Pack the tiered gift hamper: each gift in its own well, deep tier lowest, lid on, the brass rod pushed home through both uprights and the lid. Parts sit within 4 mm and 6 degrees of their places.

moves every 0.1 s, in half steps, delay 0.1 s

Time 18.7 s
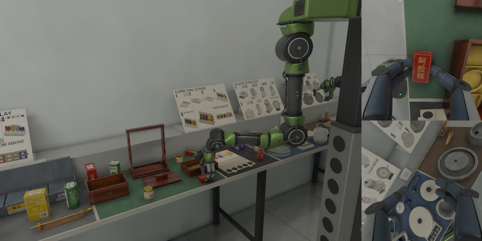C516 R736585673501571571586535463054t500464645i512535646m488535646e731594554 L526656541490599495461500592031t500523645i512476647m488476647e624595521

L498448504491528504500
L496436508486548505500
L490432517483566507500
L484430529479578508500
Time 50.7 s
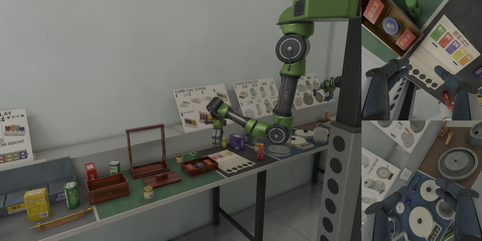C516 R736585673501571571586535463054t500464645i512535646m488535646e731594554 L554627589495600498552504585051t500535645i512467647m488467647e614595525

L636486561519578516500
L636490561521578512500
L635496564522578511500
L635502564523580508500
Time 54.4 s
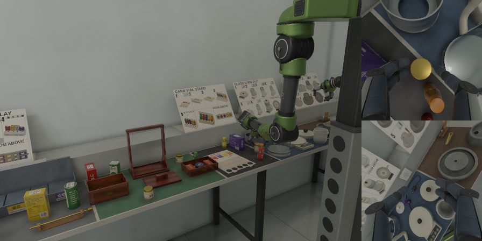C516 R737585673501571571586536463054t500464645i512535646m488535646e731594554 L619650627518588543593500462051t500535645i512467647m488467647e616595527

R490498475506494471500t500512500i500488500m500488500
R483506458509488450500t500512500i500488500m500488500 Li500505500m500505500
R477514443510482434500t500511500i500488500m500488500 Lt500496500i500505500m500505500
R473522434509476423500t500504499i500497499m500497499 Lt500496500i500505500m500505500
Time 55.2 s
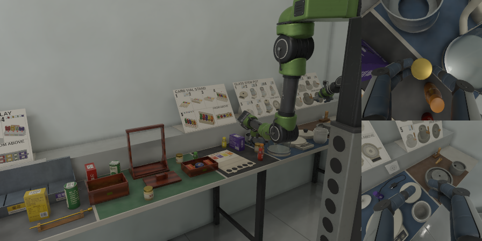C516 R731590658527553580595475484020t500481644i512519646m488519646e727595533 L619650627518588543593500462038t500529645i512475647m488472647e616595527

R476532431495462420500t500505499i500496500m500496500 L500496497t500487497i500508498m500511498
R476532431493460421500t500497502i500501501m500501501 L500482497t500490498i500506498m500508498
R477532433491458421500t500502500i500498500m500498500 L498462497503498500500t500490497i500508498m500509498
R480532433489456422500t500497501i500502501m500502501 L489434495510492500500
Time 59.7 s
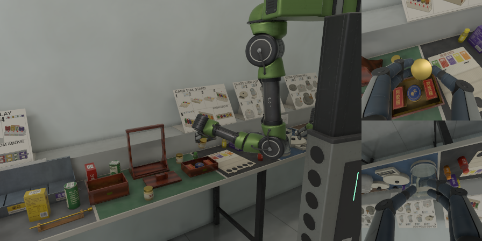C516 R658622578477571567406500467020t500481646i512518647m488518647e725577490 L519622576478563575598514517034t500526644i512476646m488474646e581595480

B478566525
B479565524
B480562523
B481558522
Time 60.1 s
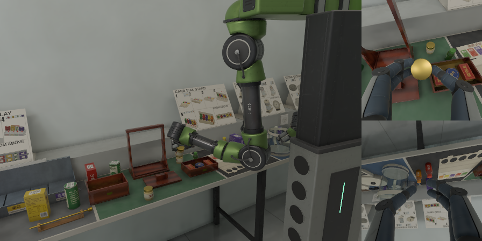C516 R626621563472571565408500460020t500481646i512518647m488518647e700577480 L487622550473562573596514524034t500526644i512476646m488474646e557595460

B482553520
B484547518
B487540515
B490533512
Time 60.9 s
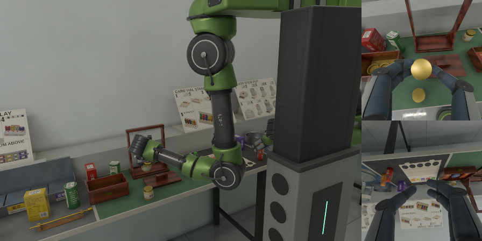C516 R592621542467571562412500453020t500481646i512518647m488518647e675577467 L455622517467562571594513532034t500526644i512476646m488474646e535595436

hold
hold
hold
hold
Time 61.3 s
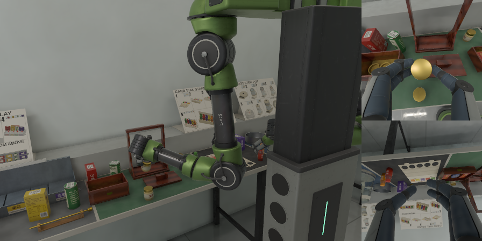C516 R593622543466571562412500453020t500481646i512518647m488518647e676577468 L456621518466562570594514532034t500526644i512476646m488474646e535595436

L476500497499498498500
L451502500497496495500
L415506504490490490500
L387510506484484484500
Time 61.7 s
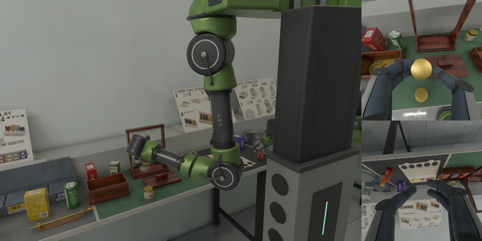C516 R592621542467571562412500453020t500481646i512518647m488518647e675577467 L451622518466564569593513533034t500526644i512476646m488474646e530595439

L367508506479480481500
L357506503475476476500
L354502498473472475500
L356498494472470474500
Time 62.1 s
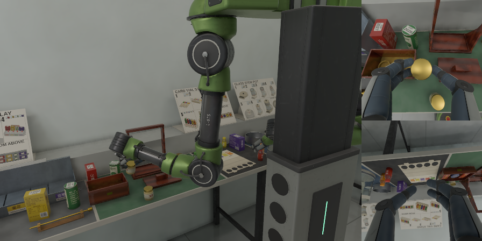C516 R592621543467571562412500453020t500481646i512518647m488518647e675577467 L431624518468574559590506542034t500526644i512476646m488474646e509594447

L369502492473470475500
L389510488477474477500
L421524489481480484500
L451534490488486489500
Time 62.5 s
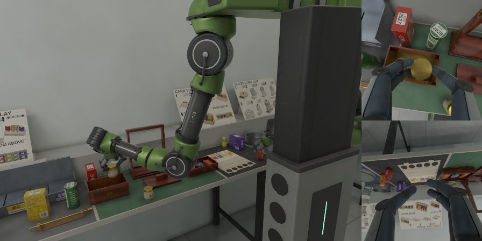C516 R592621543467571562412500453020t500481646i512518647m488518647e675577467 L410626516471586543584501555034t500526644i512476646m488474646e491589454

L477528495
L492516496
hold
hold
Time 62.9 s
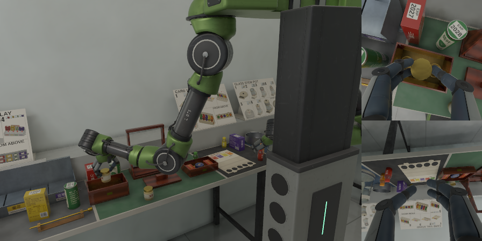C516 R592621542467571562412500453020t500481646i512518647m488518647e676577468 L406630515473588538581500559034t500526644i512476646m488474646e488588454

hold
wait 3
L504496499
hold
hold
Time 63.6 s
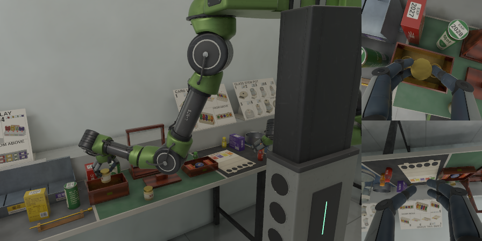C516 R592621543467571562412500453020t500481646i512518647m488518647e675577467 L406630515473588538581500559034t500526644i512476646m488474646e488588454

hold
hold
L502514499
L503532500
L501552502
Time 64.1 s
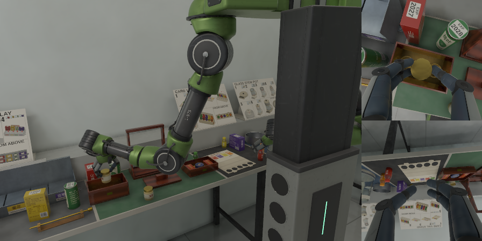C516 R592621543467571562412500453020t500481646i512518647m488518647e675577467 L406632515473588538581500559034t500526644i512476646m488474646e488588454

L501562502
L501562502
L502556499
L502542499
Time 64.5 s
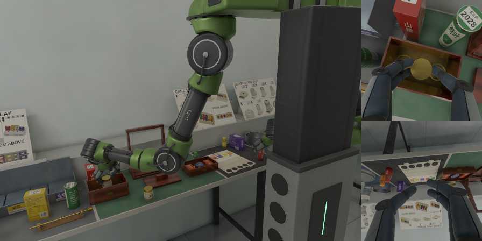C516 R592621543467571562412500453020t500481646i512518647m488518647e675577467 L406642516473588538581500559034t500526644i512476646m488474646e488588455

L503532498
L502524499
L502518499
L502512499
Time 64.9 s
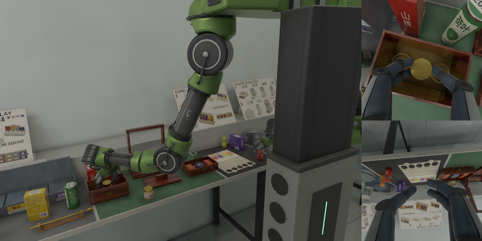C516 R592621542467571562412500453020t500481646i512518647m488518647e675577467 L406647515473588538581500559034t500526644i512476646m488474646e488588455

hold
hold
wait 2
Lt500493498i500506498m500507498
Lt500500499i500501500m500501500
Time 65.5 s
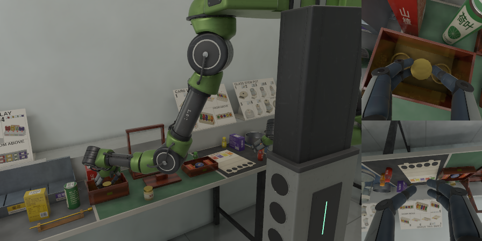C516 R592621542467571562412500453020t500481646i512518647m488518647e675577467 L406648515472588538581500559034t500526644i512476646m488474646e488588455

Lt500502500i500498500m500499500
Lt500502500i500497500m500497500
hold
Lt500501500
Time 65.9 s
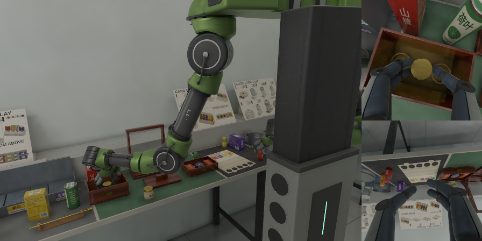C516 R592621543467571562412500453020t500481646i512518647m488518647e675577467 L406648516473588538581500559039t500529644i512473646m488472646e488588455

L502492499
L502480499
L502464499i500498500m500499500
L502446499t500500501
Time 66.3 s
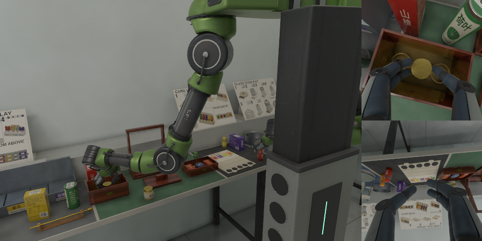C516 R592621542467571562412500453020t500481646i512518647m488518647e675577467 L406646516473588538581500559041t500530644i512472646m488471646e488588455

L507442500501504504500t500501501i500498500
L516452506501510512500
L535466515497522524500
L560476526496536540500
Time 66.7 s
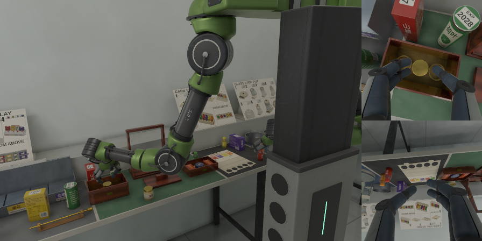C516 R592621542467571562412500453020t500481646i512518647m488518647e675577467 L408638517470587539583504555043t500530645i512471646m488470646e491589454

L580480537494548551500
L593482542493556556500
L596482542492562557500
L596484540492564557500
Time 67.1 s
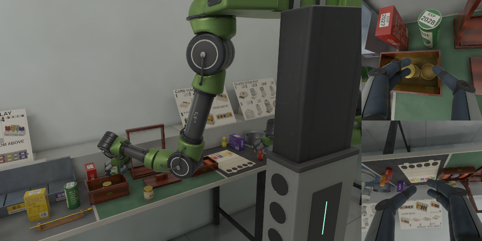C516 R592621543467571562412500453020t500481646i512518647m488518647e675577467 L420635523458578546590531529043t500531645i512471646m488470646e504593452

L596484540490566556500
L596486540489568554500
L595486541488570552500
L594488539487572551500
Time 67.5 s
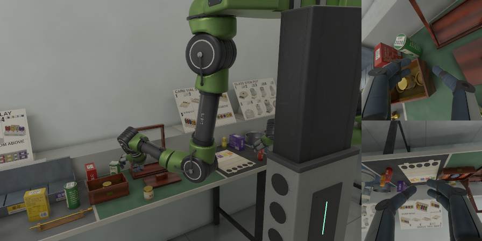C516 R592621542467571562412500453020t500481646i512518647m488518647e675577467 L435633531454568557581559494043t500531645i512471646m488470646e514595448

L592488540487572548500
L591488539487572548500
L590488541487572548500
L590488541486574546500
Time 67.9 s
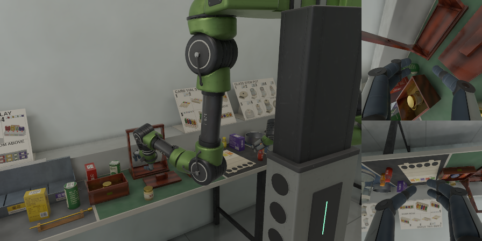C516 R592621543467571562412500453020t500481646i512518647m488518647e675577467 L449631538462562569554575462043t500531645i512471646m488470646e520595445

L589490543486574546500
L587492544485574545500
L587494547485574545500
L587494551485574545500
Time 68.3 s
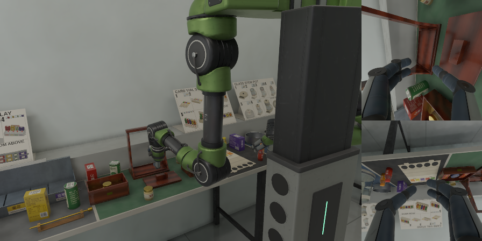C516 R592621542467571562412500453020t500481646i512518647m488518647e675577467 L463629546476561576514579441043t500531645i512471646m488470646e522596443

L587496554483574546500
L586496559483572546500
L582498564482572544500
L578502569481572545500
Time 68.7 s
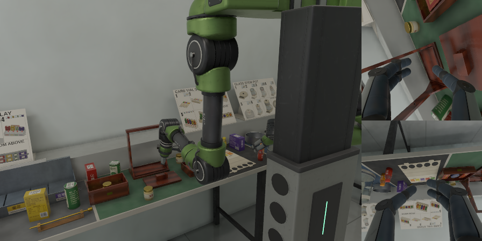C516 R592621542467571562412500453020t500481646i512518647m488518647e675577467 L477629555491564576470571437043t500531645i512471646m488470646e521595446

L575506575479572547500
L568508582479572547500
L558512586476572546500
L549514590475570544500
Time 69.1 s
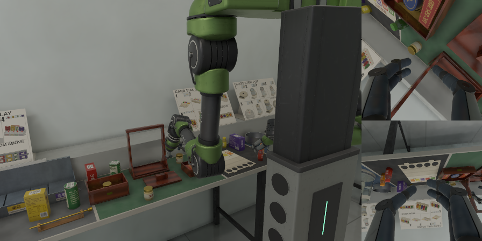C516 R592621543467571562412500453020t500481646i512518647m488518647e675577468 L488631568503573569431551448043t500531645i512471646m488470646e519594456

L539518593473568546500
L528520595472568547500
L518522595469568546500
L509522592466566546500
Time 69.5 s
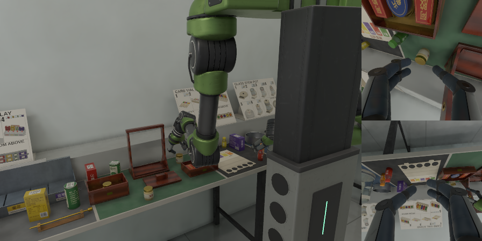C516 R593622543467571562412500453020t500481646i512518647m488518647e675577468 L492635583507584553407525473043t500531645i512471646m488470646e518590473

L503522584467560543500
L497522568471550535500
L496516549478536525500
L497508527489522515500
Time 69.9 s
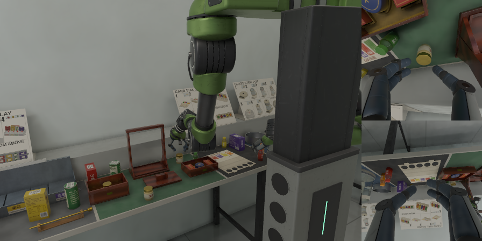C516 R593622543467571562412500453020t500481646i512518647m488518647e676577468 L492639595503593536400503500043t500531645i512471646m488470646e518583489

L497502510
hold
hold
L499500498
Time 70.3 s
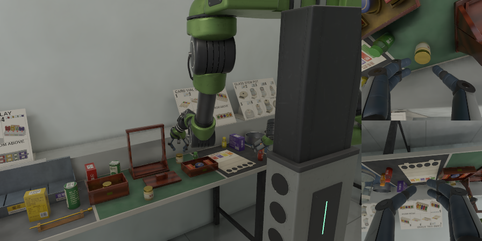C516 R593621543467571562412500453020t500481646i512518647m488518647e676577468 L492639596501594534400500504043t500531645i512471646m488470646e518582491

hold
hold
L500514500500498500500t500504500i500496500m500496500
L498530501
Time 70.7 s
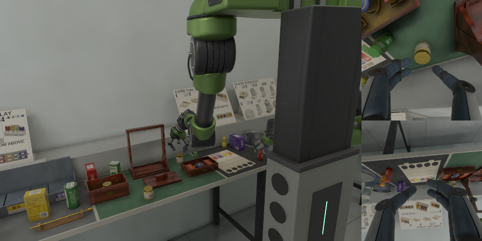C516 R593622543467571562412500453020t500481646i512518647m488518647e676577468 L492640597501594534400500504044t500531645i512470646m488470646e518582491

L498544504t500503500i500497500m500497500
L499548506
L499544506
L500536503
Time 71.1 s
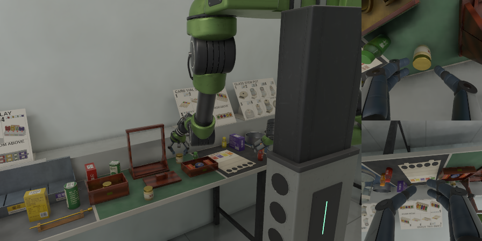C516 R593622543467571562412500453020t500481646i512518647m488518647e676577468 L491647598501594534400500504049t500534645i512467646m488467646e517580493

L500522500
hold
hold
hold
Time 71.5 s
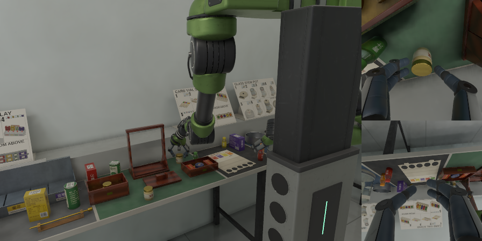C516 R593621543467571562412500453020t500481646i512518647m488518647e676577468 L491650598501594534400500504049t500534645i512467646m488467646e517580494

L499500498
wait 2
Lt500496500i500504500m500504500
Lt500495500i500505500m500505500
Lt500495500
Lt500495500i500505500m500505500
